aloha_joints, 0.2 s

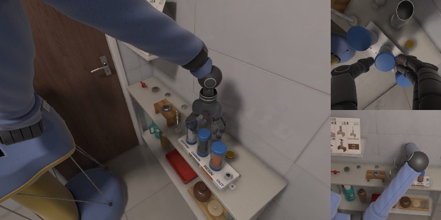R joints -17 145 -14 109 -36 36 -171, 622 -635 174, 0 0 -100, 52 -85 0, 61, tips 0 -43 176, 15 40 178, -15 41 178. Torso joints 545. Base. Camera 227 -919 716, 45 62 -65, 76 -65 -9
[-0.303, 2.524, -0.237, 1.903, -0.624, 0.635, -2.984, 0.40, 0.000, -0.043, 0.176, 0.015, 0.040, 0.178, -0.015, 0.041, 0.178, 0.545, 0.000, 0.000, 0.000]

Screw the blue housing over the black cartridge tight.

[-0.302, 2.507, -0.223, 1.901, -0.650, 0.628, -2.993, 0.34, 0.000, -0.038, 0.176, 0.015, 0.035, 0.178, -0.015, 0.036, 0.178, 0.545, 0.000, 0.000, 0.000]
